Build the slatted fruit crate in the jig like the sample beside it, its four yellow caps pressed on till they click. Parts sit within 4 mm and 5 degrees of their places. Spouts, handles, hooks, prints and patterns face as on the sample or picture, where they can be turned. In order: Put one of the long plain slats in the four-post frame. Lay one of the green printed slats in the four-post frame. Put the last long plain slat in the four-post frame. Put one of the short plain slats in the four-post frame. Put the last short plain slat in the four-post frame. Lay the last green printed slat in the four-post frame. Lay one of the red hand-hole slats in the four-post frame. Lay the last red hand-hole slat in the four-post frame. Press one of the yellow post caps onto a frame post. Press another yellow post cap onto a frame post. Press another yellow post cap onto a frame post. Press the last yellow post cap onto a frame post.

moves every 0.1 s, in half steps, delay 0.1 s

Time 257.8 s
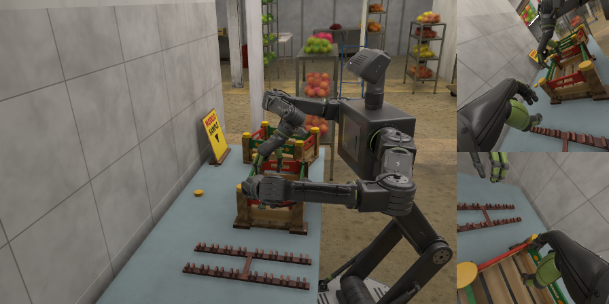C522 R525648549496600499405496470058t515510624i524583626m506584625r490540564l478539559e543603632 L513645484490592539524540411026t515474625i524433625m506433625r490460566l479461559e595616439

R419500565500506502500
R419498565500506500500
R419498567498508500500e513506542
R419498567498508502500
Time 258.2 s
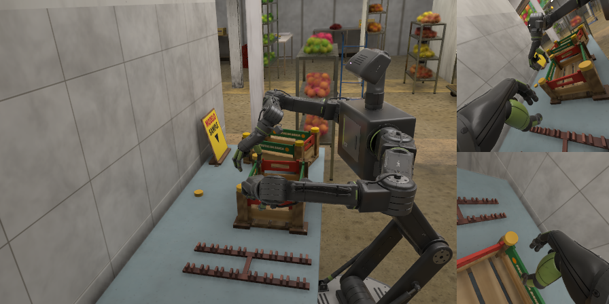C522 R507649563496600499403496475058t515510624i524583626m506583625r490540566l478539559e545607645 L513645484490592539524540412026t515474625i524433625m506433625r490460566l479461559e595616439

R419498565500508502500
R419500565500506500500
R419498565500506500500
R419498565500508502500
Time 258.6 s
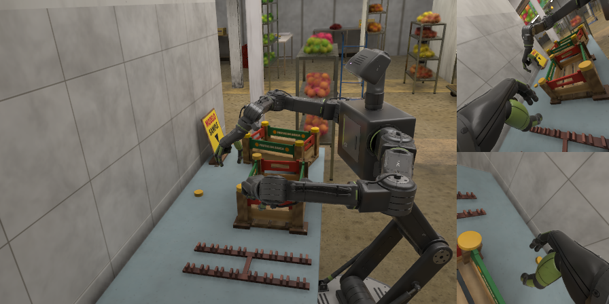C522 R488649577497600499402496480058t515510624i524583626m506583625r490540566l478539559e548609652 L513645484490592539524540412026t515474625i524433625m506433625r490460566l479461559e595616439

R419504567498508502500e502506506
R421510565498508502500
R423518563500508502500
R425534559500506500500
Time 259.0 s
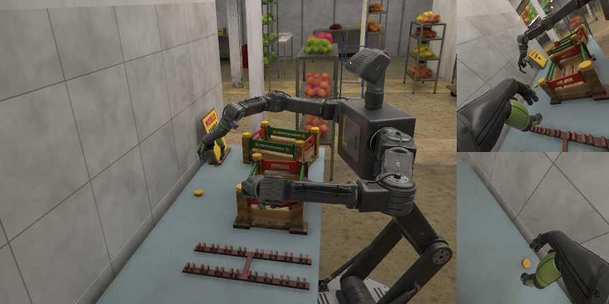C522 R470651592496600499401496486058t515510624i524583626m506583625r490540566l478539559e548610653 L513645484490592539524540411026t515474625i524433625m506433625r490460566l479461559e595616439

R431550555500506500500
R441566547500506502500
R455580537
R468590528500502502500
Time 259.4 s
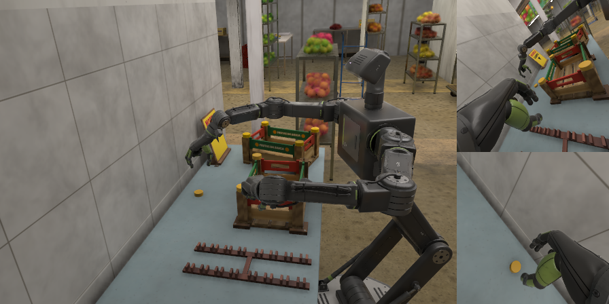C522 R455664603497600499401497490058t515510624i524583626m506583625r490540566l478539559e546617649 L513645484490592539524540411026t515474625i524433625m506433625r490460566l479461559e595616439

R480592518500502502500e496544478
R490588510e496542478
R498576504e498536482
R502562502
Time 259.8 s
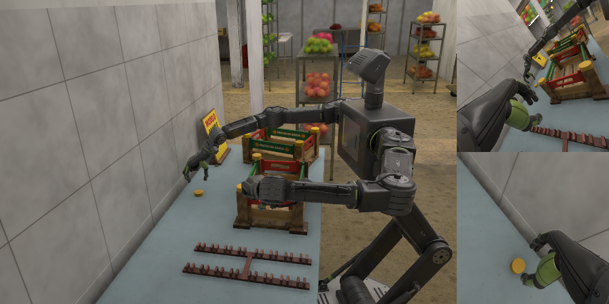C522 R451684606497600499400497491058t515510624i524583626m506583625r490540566l478539559e545627645 L513645484490592539524540411026t515474625i524433625m506433625r490460566l479461559e595616439

R504540500
R504524502
R502512502
R502504502
